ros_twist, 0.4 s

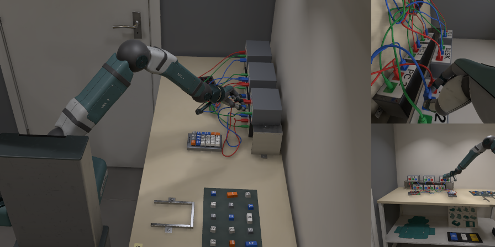R 521 -563 147, -1 -76 -66, 98 -12 13, 6, tips 11 33 124, 15 63 125, 7 45 62. Base. Camera -987 -426 1184, 80 5 -60, 6 -100 0

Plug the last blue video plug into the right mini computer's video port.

twist: {linear: {x: 0.001, y: -0.013, z: -0.001}, angular: {x: -0.01, y: -0.05, z: -0.03}}
gripper: {position: 0.000}
thumb: {thumb_x: 0.000, thumb_y: 0.000, thumb_z: 0.000}
index: {index_x: 0.000, index_y: 0.000, index_z: 0.000}
middle: {middle_x: 0.000, middle_y: 0.000, middle_z: 0.000}
cmd_vel: {linear: {x: 0.000, y: 0.000}, angular: {z: 0.000}}
